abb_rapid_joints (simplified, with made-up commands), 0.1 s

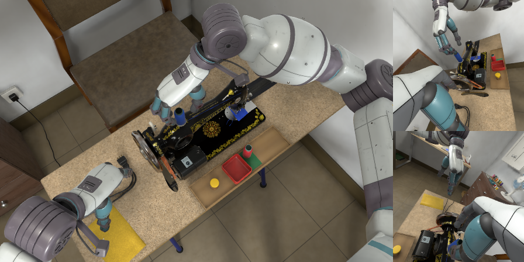R joints 108 47 -51 109 99 -84 -15, 671 -116 1057, -1 0 -100, 25 97 0, 44, tips 21 26 153, 34 90 155, 8 91 154. L joints 115 60 -63 128 90 -72 13, 594 133 1026, -1 0 -100, -58 81 1, 83, tips 22 14 152, 22 -126 154, 8 -54 93. Torso joints 330. Base. Camera 324 61 1800, 35 -21 -91, -59 -81 -3
T_ROB_R: MoveAbsJ [108.0,46.8,-50.6,108.9,99.3,-84.1,-14.8], v10, fine, tool0;
T_ROB_R: g_MoveTo 43.7;
T_ROB_R: Set_thumb [21.1,26.1,153.1];
T_ROB_R: Set_index [33.8,89.8,154.7];
T_ROB_R: Set_middle [8.5,90.6,154.1];
T_ROB_L: MoveAbsJ [114.8,60.5,-63.1,127.8,90.4,-72.0,13.3], v10, fine, tool0;
T_ROB_L: g_MoveTo 83.4;
T_ROB_L: Set_thumb [21.5,13.8,151.9];
T_ROB_L: Set_index [22.0,-125.6,154.1];
T_ROB_L: Set_middle [8.4,-54.5,93.3];
Set_torso [330.2];
Set_base [0.0,0.0,0.0];

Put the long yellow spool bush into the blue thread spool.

T_ROB_R: MoveAbsJ [106.1,50.2,-49.4,116.7,98.4,-82.4,-8.4], v400, fine, tool0;
T_ROB_R: Set_thumb [21.0,26.2,153.1];
T_ROB_R: Set_index [33.8,89.9,154.7];
T_ROB_R: Set_middle [8.5,90.7,154.1];
T_ROB_L: MoveAbsJ [114.8,60.4,-63.1,127.9,90.4,-72.0,13.4], v10, fine, tool0;
T_ROB_L: g_MoveTo 83.5;
T_ROB_L: Set_thumb [21.5,13.5,151.9];
T_ROB_L: Set_index [21.8,-129.6,152.5];
T_ROB_L: Set_middle [8.2,-54.3,93.6];
Set_base [0.0,0.1,0.0];
